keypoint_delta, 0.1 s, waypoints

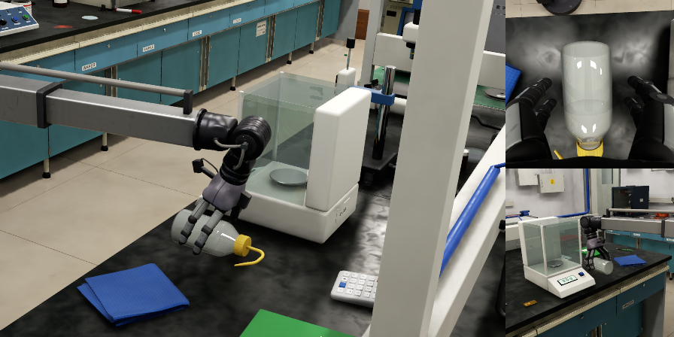R -41 733 1394, -30 94 16, 47 0 88, 113, tips 18 -64 147, 18 64 146, -18 64 146, -18 -64 146. Camera 1573, 3 39 92, 100 -7 0

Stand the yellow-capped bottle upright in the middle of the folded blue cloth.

R496500500514500524484501471t500514500i500481500m500481500r500519500
